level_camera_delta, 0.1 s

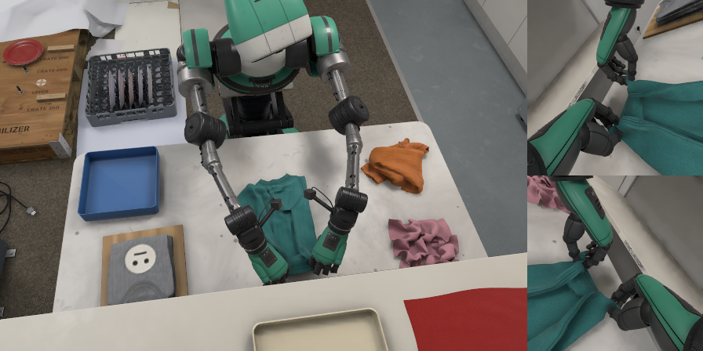R 47 1048 347, 1 100 -1, 70 -1 -72, 0, tips 16 44 122, 21 59 126, 4 60 126, -12 52 122, -28 55 109. L 170 1057 389, 0 100 0, 47 0 88, 0, tips 17 -45 121, 22 -60 125, 4 -59 124, -13 -55 122, -28 -56 109. Base. Camera 1093, 1 85 53, 100 -2 0

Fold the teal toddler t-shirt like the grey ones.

R497514499500504501499t503525487i499481492m500490496r500500500l500500500 L504506493500498500500t502479489i498518493m500506497r500500500l500500500 B500500500
